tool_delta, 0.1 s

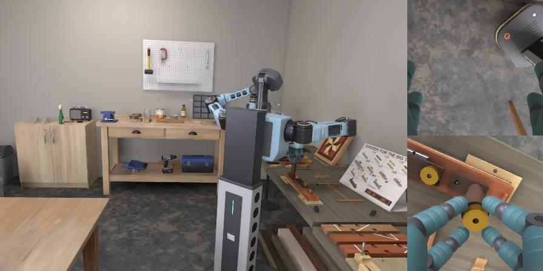R 599 510 1723, 0 100 0, -45 0 89, 13, tips 18 -15 131, 19 15 131, -19 15 131, -19 -14 131. L 350 307 1944, 0 100 0, 15 0 -99, 112, tips 18 66 131, 19 -66 131, -19 -66 131, -19 66 131. Base. Camera 660, 1 21 98, 100 -4 0

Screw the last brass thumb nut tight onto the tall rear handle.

R500500499500500507494t500505500i500495500m500494500r500506500 L500500500500500500499i500500500m500500500r500500500 B500500500
